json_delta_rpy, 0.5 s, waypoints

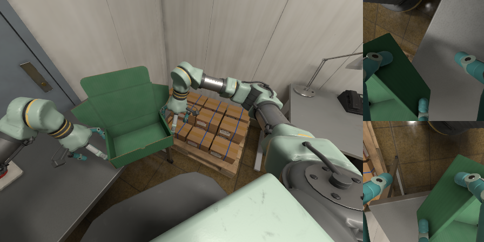R 487 -174 173, 0 21 -98, -3 98 21, 104, tips 0 -59 146, 52 30 147, -52 30 147. L 477 161 174, 1 -21 -98, -4 98 -21, 104, tips 0 60 147, 52 -29 147, -52 -30 146. Base. Camera 98 -33 647, 60 -28 -75, -42 -91 0

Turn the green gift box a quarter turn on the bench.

{"right": {"position": {"x": -1.1, "y": 9.7, "z": 0.9}, "rotation": {"roll": -0.2, "pitch": -0.1, "yaw": -0.2}, "grip": 0.81, "thumb": {"thumb_x": 0.0, "thumb_y": -0.2, "thumb_z": 0.0}, "index": {"index_x": -4.0, "index_y": 23.0, "index_z": -4.0}, "middle": {"middle_x": 3.9, "middle_y": 12.1, "middle_z": -2.0}}, "left": {"position": {"x": -0.7, "y": -9.4, "z": 0.7}, "rotation": {"roll": 0.1, "pitch": -0.2, "yaw": -0.3}, "grip": 0.81, "thumb": {"thumb_x": 0.0, "thumb_y": 0.1, "thumb_z": 0.0}, "index": {"index_x": -3.0, "index_y": -25.0, "index_z": -4.0}, "middle": {"middle_x": 5.0, "middle_y": -13.0, "middle_z": 0.0}}, "base": {"forward": -3.8, "left": 10.7, "turn_left": -1.6}}
